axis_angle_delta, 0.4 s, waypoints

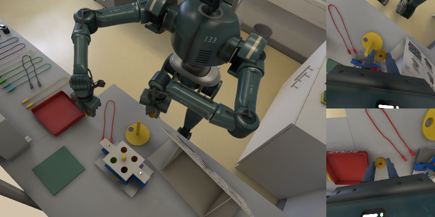R 520 -235 102, 0 0 -100, -10 100 0, 30. L 398 10 184, 1 -3 -100, -24 97 -3, 31. Base. Camera 816 209 941, -52 -20 -83, -54 83 14

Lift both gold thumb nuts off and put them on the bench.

right position: 0.1 0.0 -4.6; rotation: 0.00 -0.06 -1.00 5.2; gripper: 2.3
left position: -6.2 1.5 -4.7; rotation: 0.06 0.11 -0.99 5.2; gripper: 2.1
base: 0.0 0.0 0.0
